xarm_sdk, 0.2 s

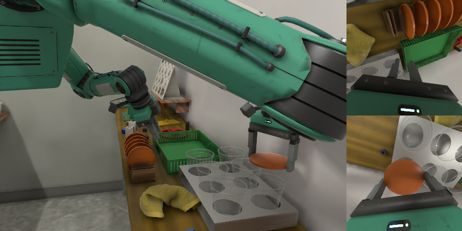R 602 -227 172, 1 1 -100, -15 99 1, 101. L 441 114 178, 47 14 -87, 52 76 40, 26. Base. Camera 45 -685 452, 49 84 -23, 87 -50 0
right.set_servo_cartesian([602.3, -226.7, 172.0, 179.7, 0.8, -171.6])
right.set_gripper_position(780)
left.set_servo_cartesian([441.5, 114.5, 178.4, 155.6, 16.4, 138.3])
left.set_gripper_position(201)
base.move(0.0, 0.0, 0.0)

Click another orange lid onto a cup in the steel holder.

right.set_gripper_position(704)
left.set_servo_cartesian([434.7, 131.2, 173.1, 162.1, 13.6, 145.3])
